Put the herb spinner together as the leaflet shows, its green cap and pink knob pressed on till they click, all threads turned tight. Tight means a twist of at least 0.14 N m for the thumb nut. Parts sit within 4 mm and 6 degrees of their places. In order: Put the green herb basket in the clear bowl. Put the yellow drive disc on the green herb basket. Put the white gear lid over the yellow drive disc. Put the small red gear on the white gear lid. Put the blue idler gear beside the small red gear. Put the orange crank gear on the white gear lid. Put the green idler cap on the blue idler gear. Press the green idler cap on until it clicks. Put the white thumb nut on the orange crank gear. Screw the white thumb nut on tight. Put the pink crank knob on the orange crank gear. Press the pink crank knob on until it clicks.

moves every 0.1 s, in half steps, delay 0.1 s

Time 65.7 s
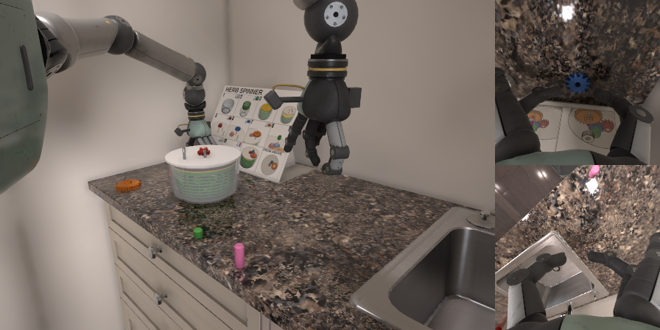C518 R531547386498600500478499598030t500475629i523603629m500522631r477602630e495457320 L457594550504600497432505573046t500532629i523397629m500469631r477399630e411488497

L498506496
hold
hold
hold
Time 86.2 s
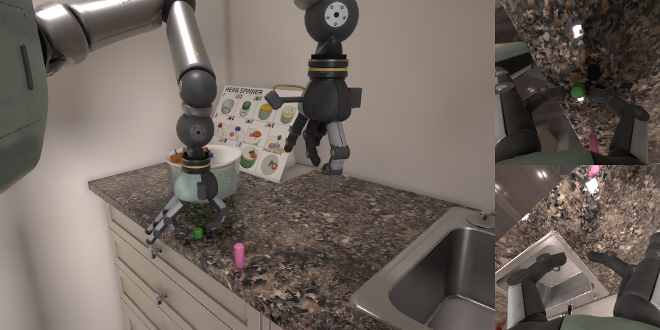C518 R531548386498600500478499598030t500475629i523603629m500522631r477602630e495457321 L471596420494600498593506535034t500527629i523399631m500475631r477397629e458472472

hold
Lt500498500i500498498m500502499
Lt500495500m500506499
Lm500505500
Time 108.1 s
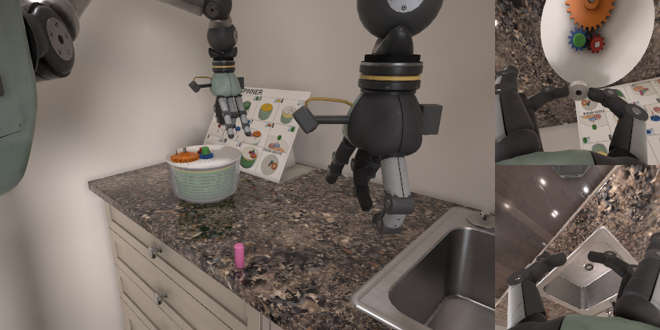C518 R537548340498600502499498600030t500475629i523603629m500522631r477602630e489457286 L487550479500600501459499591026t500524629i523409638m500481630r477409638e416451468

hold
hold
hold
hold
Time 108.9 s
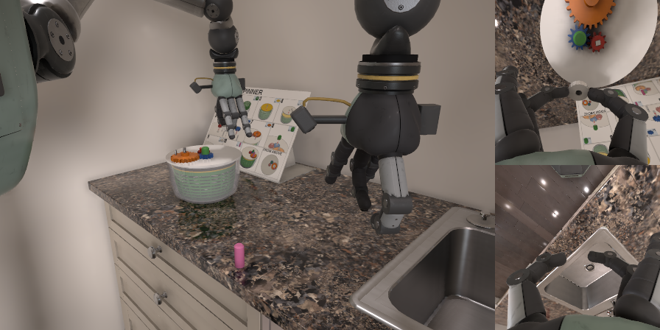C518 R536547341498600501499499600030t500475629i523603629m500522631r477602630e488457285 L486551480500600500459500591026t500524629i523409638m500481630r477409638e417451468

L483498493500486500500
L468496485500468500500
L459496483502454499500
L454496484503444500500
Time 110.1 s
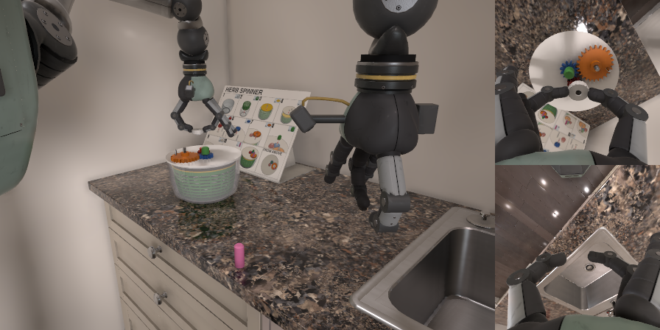C518 R536547342498600501499499600030t500475629i523603629m500522631r477602630e488457285 L467551474499600500400499505026t500524629i523409638m500481630r477409638e398454468

L465500488498436501500e479498494
L467504486500436503500
L472512490501440502500
L479520491500446500500
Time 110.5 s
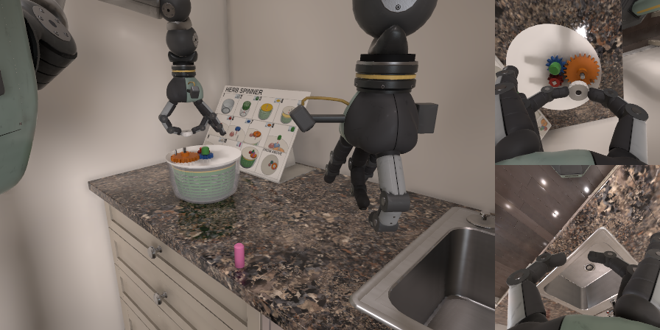C518 R536547342498600501499499600030t500475629i523603629m500522631r477602630e488457285 L460552472497600499409497458026t500524629i523409638m500481630r477409638e392454466

L486522493500458500500
L493520495500472500500
L497512497500486500500
hold
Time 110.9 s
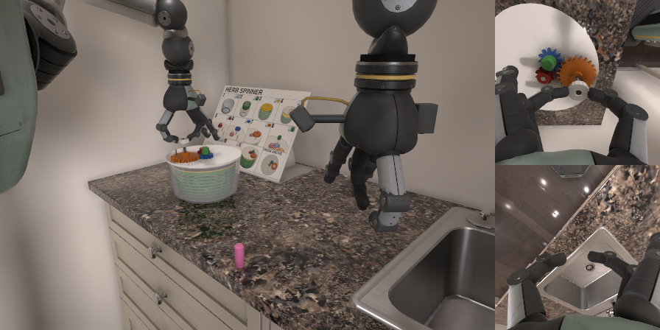C518 R536547342498600501499499600030t500475629i523603629m500522631r477602630e488457285 L458557471497600498424497435026t500524629i523409638m500481630r477409638e390457467

hold
hold
L500498497
L503502495
L503506495
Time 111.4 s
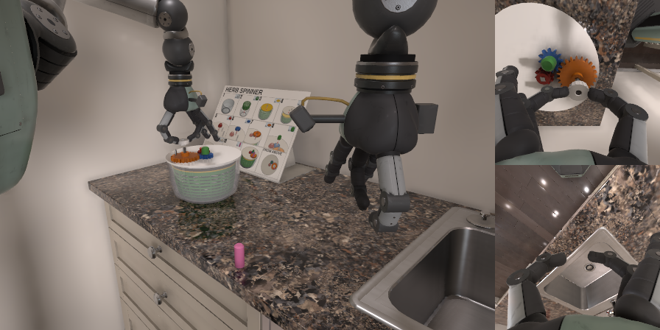C518 R536547342498600501499499600030t500475629i523603629m500522631r477602630e488457285 L458557471497600498424497435026t500524629i523409638m500481630r477409638e391457468

L500506497
L499508498
L496508498
L496510498
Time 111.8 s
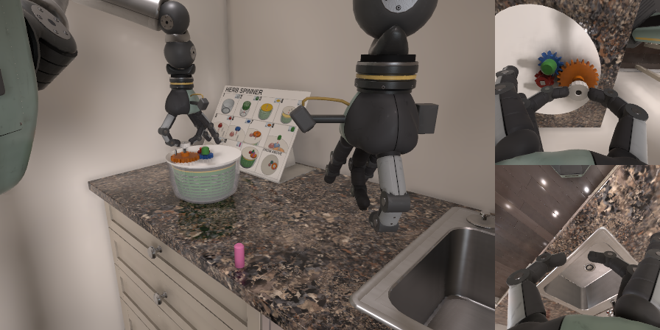C518 R536547342498600501499499600030t500475629i523603629m500522631r477602630e488457285 L459559471497600498424497435026t500524629i523409638m500481630r477409638e392458468

L497510497
L497508497
L499506498
hold
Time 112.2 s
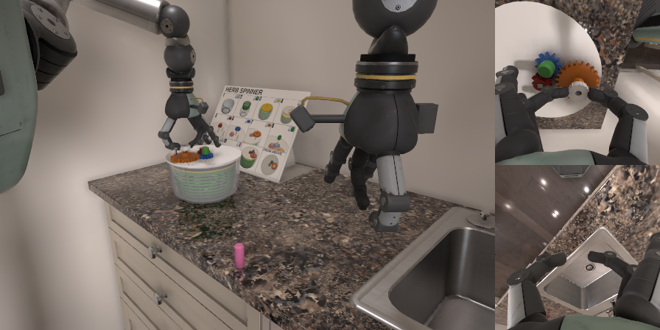C518 R536547342498600501499499600030t500475629i523603629m500522631r477602630e488457285 L458561470497600498424497435025t500524628i523409638m500481630r477409638e392459469

hold
hold
L497500497502522499500t500497500i500501501m500506498r500496497
L497498497502548499500t500495499i500505503m500508497r500498499
L497500497500578497500i500507504r500501500
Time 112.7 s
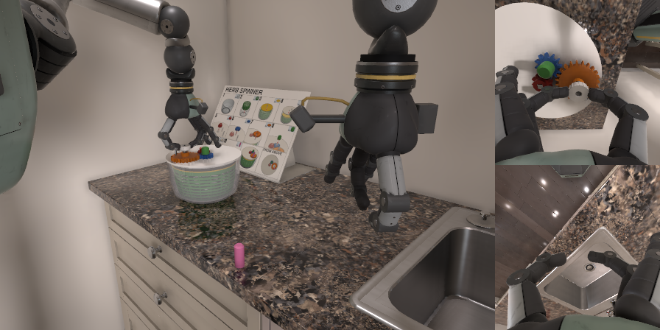C518 R536547342498600501499499600030t500475629i523603629m500522631r477602630e488457286 L458561470498600499420498439025t500524628i523410638m500481630r477409638e392458469

L497500497499602498500i500507504m500508497r500502501
L497500497499614498500i500507504r500503502
L499500496500614497500i500506503r500506504
L497500497502616499500
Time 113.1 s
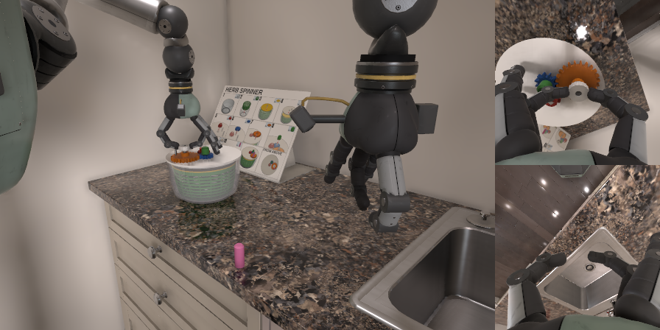C518 R536547342498600501499499600030t500475629i523603629m500522631r477602630e488457286 L458561470499600500400499503024t500523628i523417643m500482630r477410639e392456468

L497500497502614499500i500503501r500503502
L497500497500614500500
L497500497500612500500
L497500497500614500500
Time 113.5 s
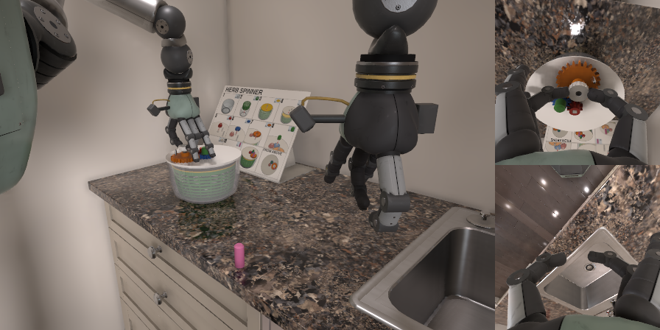C518 R536547342498600501499499600030t500475629i523603629m500522631r477602630e488457286 L458561470500600500437499577024t500523628i523422645m500482630r477414642e393452466

L499500498500614500500
L499500498500616500500
L499500498501614502500
L499500498501616502500
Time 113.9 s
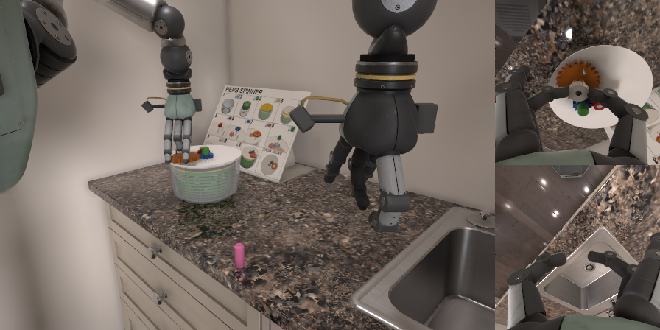C518 R536547342498600501499499600030t500475629i523603629m500522631r477602630e488457286 L458562470500600500516500599024t500523628i523422645m500482630r477414642e394449464

L499500498500616500500
L499500498500614500500
L499498498500614500500
L500500497500614500500
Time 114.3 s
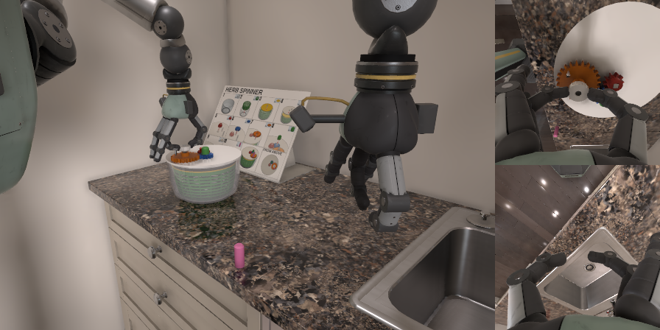C518 R536547342498600501499499600030t500475629i523603629m500522631r477602630e488457286 L458562470500600501585500553024t500523628i523422645m500481630r477414642e396445462

L500500497501616502500
L500498497501614502500
L500500497501614502500
L499500498500614500500
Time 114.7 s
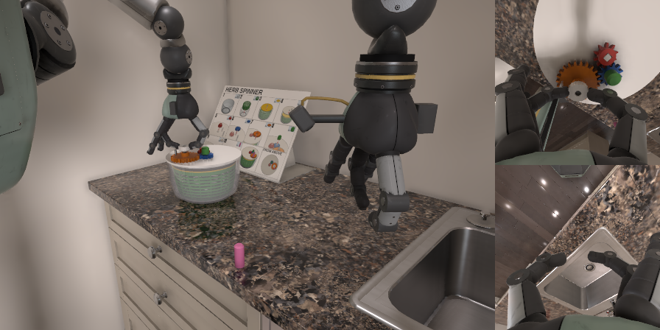C518 R536547342498600501499499600030t500475629i523603629m500522631r477602630e488457286 L458561470500600501596500471024t500523628i523422645m500481630r477414642e399442460

L499498498500614500500e501508504
L499498498501614502500
L499500498501612502500
L499500498501594502500
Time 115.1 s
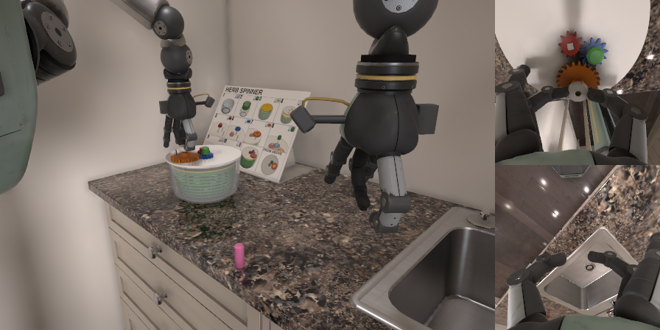C518 R536547342498600501499499600030t500475629i523603629m500522631r477602630e488457285 L458562470500600500541500409024t500523628i523422645m500481630r477414642e400441459

L499498498500572500500
L499498498500540500500
hold
L497500500500502500500
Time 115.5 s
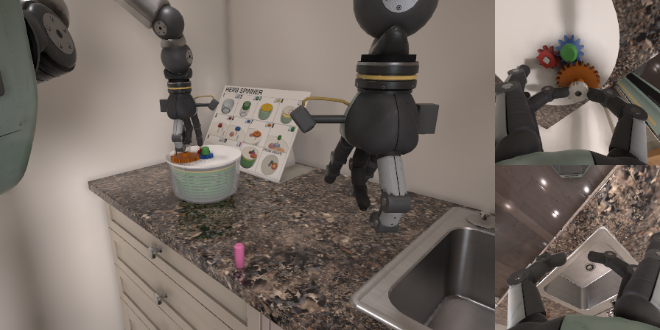C518 R536547342498600501499499600030t500475629i523603629m500522631r477602630e488457286 L458561470500600500489500401024t500523628i523422645m500481630r477414642e402439457

hold
hold
L497496497t500497499m500507497
L497494497500494500500t500499500m500502499
L497494497500466500500t500501500m500499500
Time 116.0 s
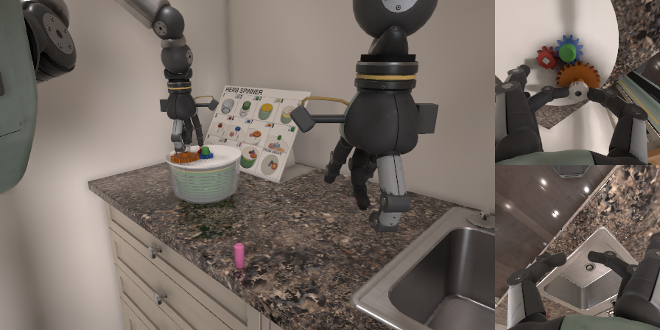C518 R536547342498600501499499600030t500475629i523603629m500522631r477602630e488457286 L458561470500600500488500401024t500523628i523422645m500481630r477414642e402439457

L497496497500434500500
L497496497502412499500t500501500
L497498497500396497500t500501500m500500499
L495498497499392498500t500503500m500498500
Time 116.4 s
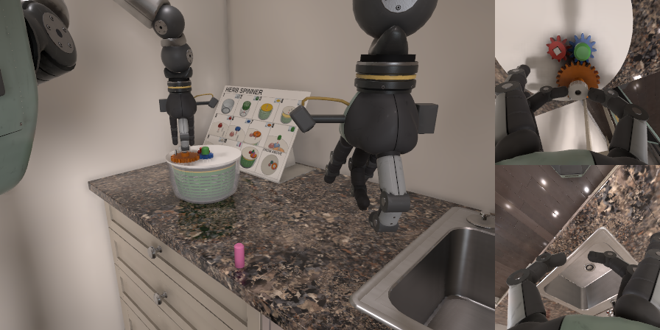C518 R536547342498600501499499600030t500475629i523603629m500522631r477602630e488457285 L458561470500600500531500405028t500524629i523422645m500479631r477414642e400440458

L496498495499390498500m500497500
L496498495500388500500
L497498497500388500500t500501500i500489494m500498500r500492495
L497498497500390500500t500499500i500483491r500491494
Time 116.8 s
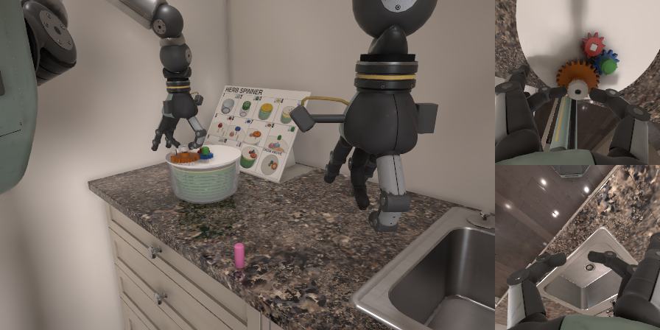C518 R536547342498600501499499600030t500475629i523603629m500522631r477602630e488457285 L458561470500600500591500458032t500527629i523422645m500477631r477414642e397444461

L497498497500390500500t500499500i500485491
L499498496499390498500i500488491r500495496
L497498497499388498500i500491493r500496496
L497498497500390500500r500496497
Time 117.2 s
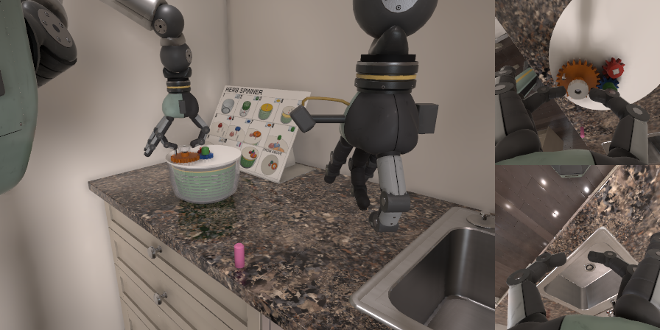C518 R536547342498600501499499600030t500475629i523603629m500522631r477602630e488457285 L458561470500600500592500539033t500526628i523406635m500476631r477406636e394447463

L499498498500388500500i500495497r500495496
L500498497500390500500
L499498498500390500500r500496497
L499498498500390500500r500496497
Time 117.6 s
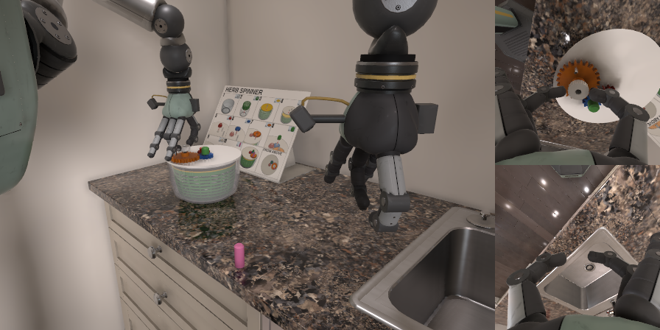C518 R536547342498600501499499600030t500475629i523603629m500522631r477602630e488457285 L458561470500600500534500594033t500526628i523398629m500476631r477403634e393451464

L499498498500390500500i500499499r500496496
L499498498500390500500r500497497
L499498498500388497500r500496496
L497498497500388497500i500498498r500496496
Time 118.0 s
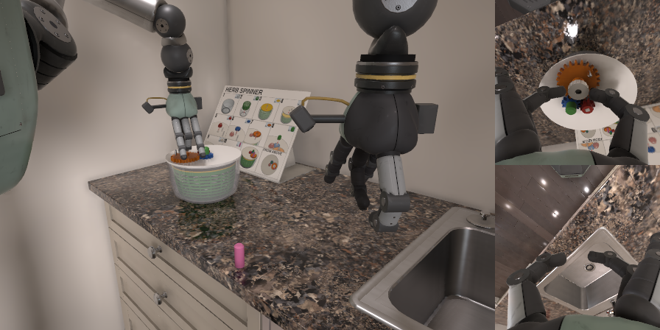C518 R536547342498600501499499600030t500475629i523603629m500522631r477602630e488457285 L458561470500600500453500589033t500526628i523399631m500476631r477401633e392454466

L497498497500392500500
L499500498498414501500
L499502498500440500500
L499500498500468500500
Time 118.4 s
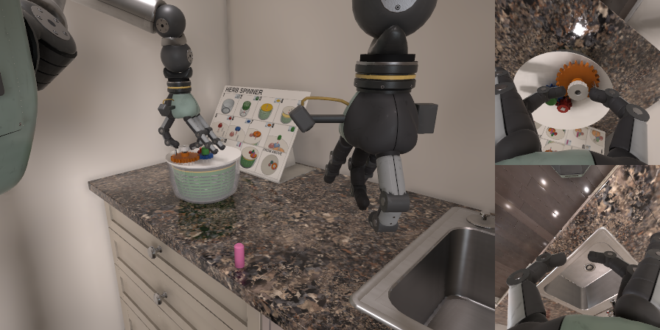C518 R536547342498600501499499600030t500475629i523603629m500522631r477602630e488457285 L458561470500600500405500532033t500526628i523399631m500476631r477401633e391457468

hold
hold
hold
L497498497502500499500
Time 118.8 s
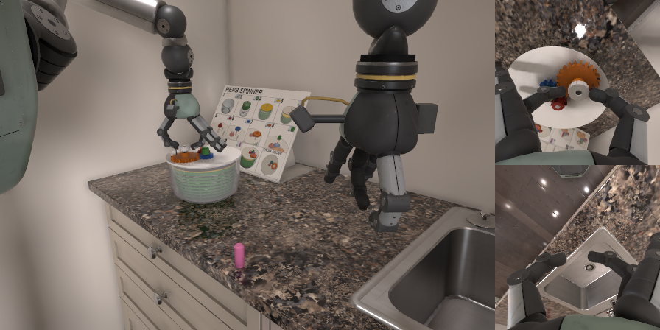C518 R536547342498600501499499600030t500475629i523603629m500522631r477602630e488457285 L458561470500600500402500518033t500526628i523399631m500476631r477401633e391457468

Lt500498501i500498498m500502500
Lt500495501m500505500
Lt500495500m500505500
Lt500501500m500505500
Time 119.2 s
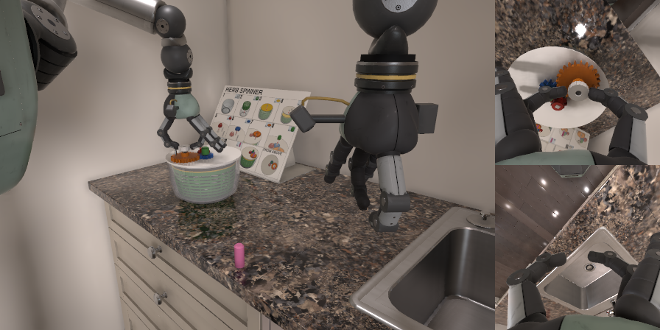C518 R536547342498600501499499600030t500475629i523603629m500522631r477602630e488457285 L458561470500600501402500518028t500524629i523400631m500479631r477401633e391457468

Lt500500499i500498498m500502499r500497497
Lt500498498i500501501m500505497r500499499
Lt500495497i500505504m500506496r500503502
Li500507505r500505504
L497498497500504500500t500494498i500507505m500507497r500505504
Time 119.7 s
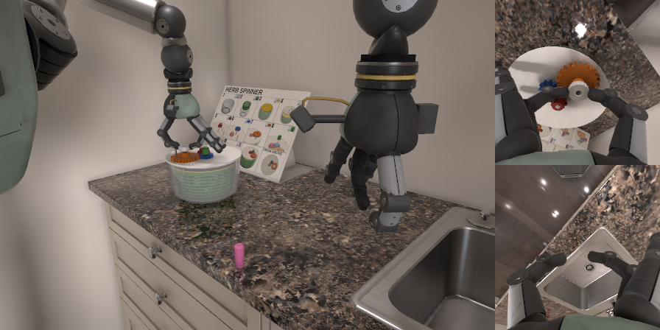C518 R536547342498600501499499600030t500475629i523603629m500522631r477602630e488457285 L458561470500600500402500518025t500524628i523402633m500481630r477404635e391457468

L497498497500522500500i500507505r500503502
L497496497500546500500i500507504
L497496497500576500500i500507504r500502501
L497498497500598500500i500506503r500503502
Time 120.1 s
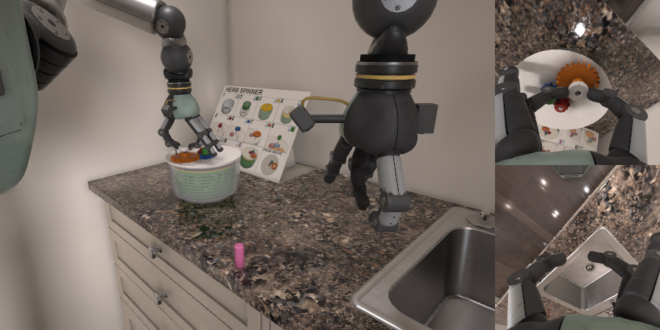C518 R536547342498600501499499600030t500475629i523603629m500522631r477602630e488457285 L458561470500600500406500535025t500523628i523411639m500481630r477410639e391457467

L497498497500608500500i500507503r500504502
L497498497500612500500
L497498497502612499500i500506503
L497498497503612500500r500504502
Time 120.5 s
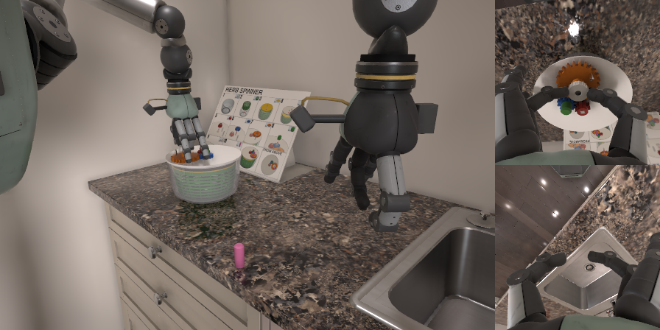C518 R536547342498600501499499600030t500475629i523603629m500522631r477602630e488457285 L458561470500600500457500590025t500523628i523419643m500481630r477414642e392454466

L497498497501612502500
L497498497501612502500r500505502
L497498497500612500500e505492496
L497498497500612500500r500503501
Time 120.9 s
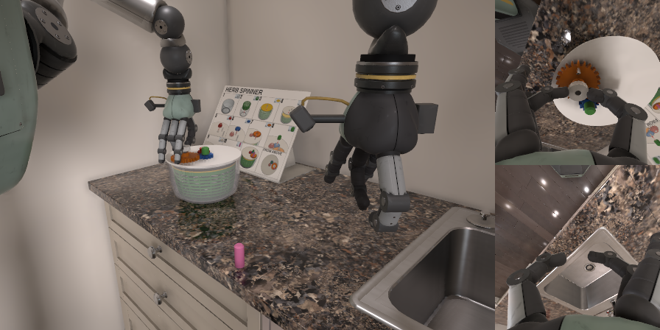C518 R536547342498600501499499600030t500475629i523603629m500522631r477602630e488457285 L458562470500600500539500592025t500523628i523423645m500481630r477418644e393450464

L496498498501614502500
L496498498503612500500
L497498497500610500500
L499498498500614500500
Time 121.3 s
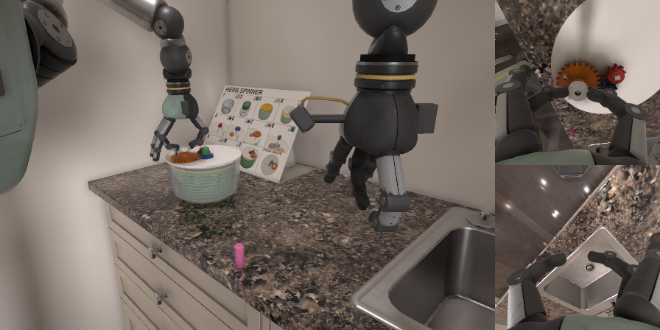C518 R536547342498600501499499600030t500475629i523603629m500522631r477602630e488457285 L458562470500600500594500534025t500523628i523423645m500481630r477421644e395447463

L497498500501614502500
L499498498503612500500
L499498498500610500500
L499498498500612500500
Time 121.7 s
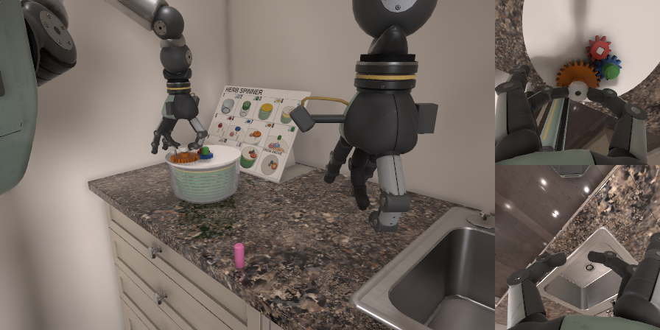C518 R536547342498600501499499600030t500475629i523603629m500522631r477602630e488457285 L458562470500600500588500452025t500523628i523423645m500481630r477421644e397444461

L497498500503612500500
L499498498503608500500
L499498498500592500500
L499498498500572500500
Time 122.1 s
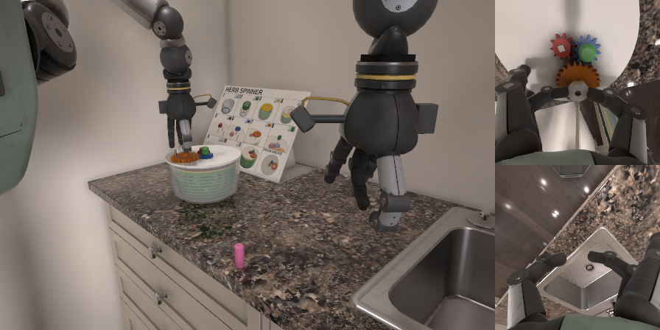C518 R536547342498600501499499600030t500475629i523603629m500522631r477602630e488457285 L458562470500600501524501403025t500522628i523423645m500480630r477421644e400441459

L499498498500540500500
hold
hold
hold
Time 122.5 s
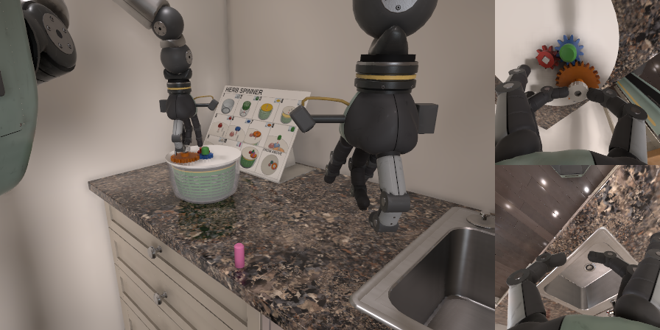C518 R536547342498600501499499600030t500475629i523603629m500522631r477602630e488457285 L458562470500600500490500400025t500522628i523423645m500481630r477421644e401439458

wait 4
L499496498t500498499m500504498
L499492498500496500500t500499500m500501500
L497492497500468500500t500501500m500499500
L497494497500434500500
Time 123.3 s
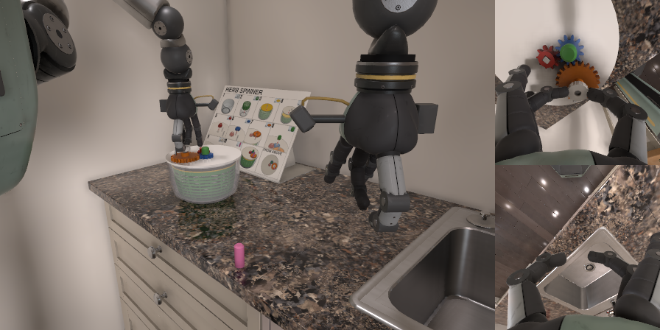C518 R536547342498600501499499600030t500475629i523603629m500522631r477602630e488457286 L458561470500600500492500400026t500523629i523423645m500480630r477421644e401439458

L497498497500410500500t500502500m500499500
L497500497500398500500m500499500
L496498495500394500500t500503500m500497500
L495498497500392500500t500502500
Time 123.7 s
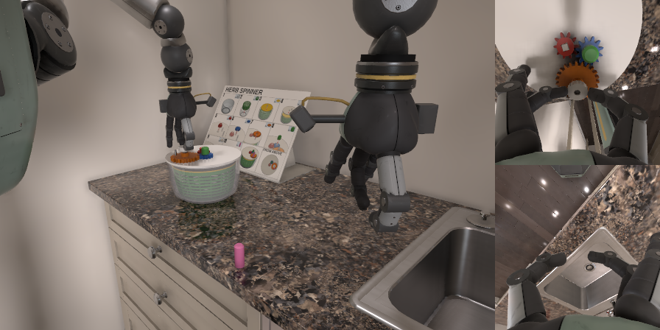C518 R536547342498600501499499600030t500475629i523603629m500522631r477602630e488457285 L458561470500600500551500414028t500524629i523423645m500478631r477421644e399442459

L497498497502392499500
L497498497502394499500i500492496r500492496
L497498497499392498500i500486492r500485491
L497498497499392498500i500486492r500484490
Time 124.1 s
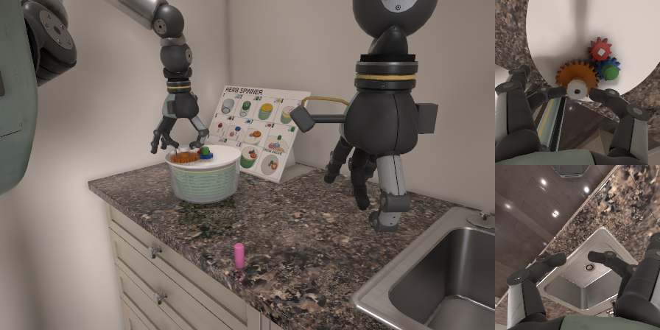C518 R536547342498600501499499600030t500475629i523603629m500522631r477602630e488457285 L458561470500600501597500477032t500526628i523421645m500476631r477420644e396445461

L497498497500390500500i500487491r500485490
L499498496500392500500i500489493r500490493
L499498496500392500500i500491494r500494495
L497498497499390498500i500494495
